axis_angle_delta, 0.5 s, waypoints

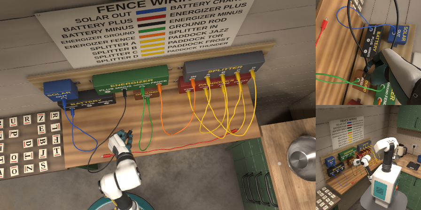R 456 -278 196, 50 -54 -67, 68 73 -8, 1, tips 16 36 125, 19 58 126, 7 45 63, -10 43 55, -22 41 50. Base. Camera 244 -340 1293, 26 -8 -96, -29 -96 0

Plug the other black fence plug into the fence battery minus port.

position: 1.5 3.4 4.0; rotation: -0.42 0.04 0.90 19.9; gripper: 0.0; thumb: 0.0 1.3 -0.4; index: -0.1 -1.3 -0.5; middle: 0.0 0.0 0.0; ring: 0.0 0.0 0.0; little: 0.0 0.0 0.0
